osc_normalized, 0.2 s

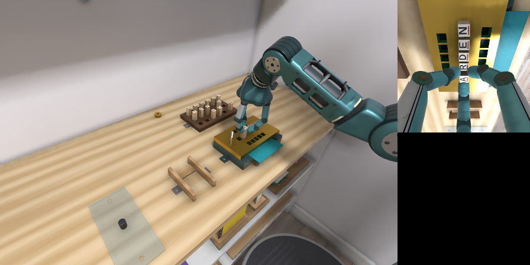R 412 70 884, -1 10 -99, -90 43 6, 14, tips 0 -15 153, 13 8 153, -14 8 152. Base. Camera 95 487 1261, 62 -47 -63, -58 -81 2

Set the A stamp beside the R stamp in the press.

[0.001, 0.000, -0.018, 0.000, 0.000, 0.000, 0.77, 0.000, -0.013, 0.003, 0.016, 0.015, 0.004, -0.010, 0.007, 0.004, 0.000, 0.000, 0.000]
